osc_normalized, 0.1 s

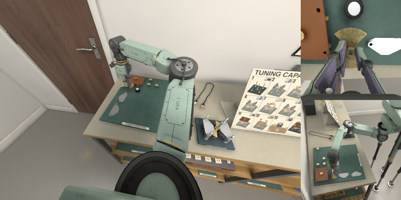R 755 254 64, 0 0 -100, -100 7 0, 18. Base. Camera 234 12 495, 67 10 -74, 15 -99 0

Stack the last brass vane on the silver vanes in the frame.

[-0.059, -0.126, 0.047, -0.002, -0.001, 0.046, 0.83, 0.000, 0.000, 0.000]
